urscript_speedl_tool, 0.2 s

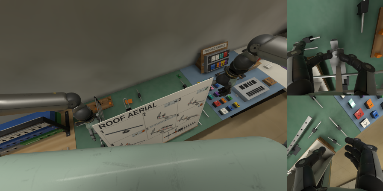R 448 561 377, 0 100 0, 96 0 -29, 52, tips 0 -35 144, 23 34 146, 0 34 146, -23 34 146. L -303 728 199, 1 100 -3, -17 3 99, 15, tips 0 19 129, 23 -82 143, 0 -14 132, -23 -87 141. Base. Camera 845, 0 85 52, 100 0 0

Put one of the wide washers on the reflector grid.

speedl(in_tool([0.000, 0.000, 0.000, 0.00, 0.00, 0.00]), a=5) # right
rq_move(150) # right
set_thumb([0.000, 0.000, 0.000]) # right
set_index([0.000, 0.000, 0.000]) # right
set_middle([0.000, 0.000, 0.000]) # right
set_ring([0.000, 0.000, 0.000]) # right
speedl(in_tool([-0.002, -0.001, -0.002, 0.00, 0.00, 0.00]), a=5) # left
rq_move(224) # left
set_thumb([0.000, 0.015, 0.005]) # left
set_index([0.000, 0.000, 0.000]) # left
set_middle([0.000, -0.025, 0.010]) # left
set_ring([0.000, 0.000, 0.000]) # left
set_base([0.000, 0.000, 0.00])
